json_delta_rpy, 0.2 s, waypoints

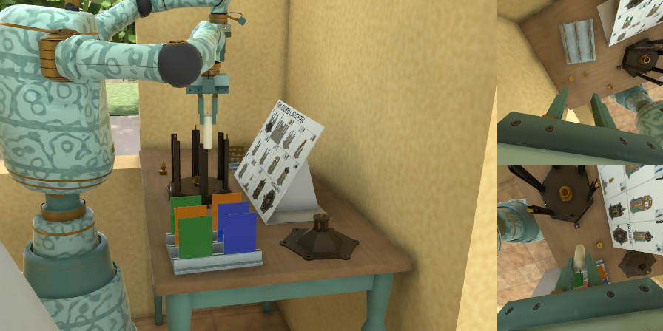R 406 -166 1048, 1 0 -100, 100 -9 1, 20. L 517 327 1161, 0 0 -100, -60 -80 0, 43. Base. Camera 206 -1505 1336, 22 93 -29, 97 -22 2

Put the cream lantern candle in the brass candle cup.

{"right": {"position": {"x": 2.7, "y": 101.9, "z": 40.0}, "rotation": {"roll": -0.1, "pitch": 0.4, "yaw": -0.3}, "grip": 0.00}, "left": {"position": {"x": 0.3, "y": 1.0, "z": -0.1}, "rotation": {"roll": -0.1, "pitch": 0.0, "yaw": 0.0}}, "base": {"forward": 0.1, "left": 0.5, "turn_left": 0.0}}
